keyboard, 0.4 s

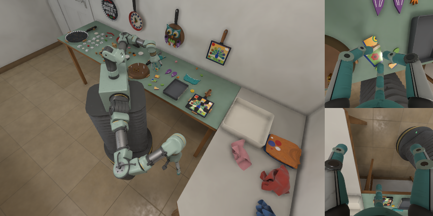R 98 923 310, 0 100 0, -47 0 88, 142, tips 0 -82 147, 71 41 147, -71 41 147. L -1 1004 1227, 24 97 -5, 95 -25 -19, 33, tips 0 18 143, 26 -8 146, -26 -10 146. Base. Camera 1128, 4 80 60, 100 -5 0

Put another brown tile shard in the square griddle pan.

L> d73 f1 s87 e6 x15
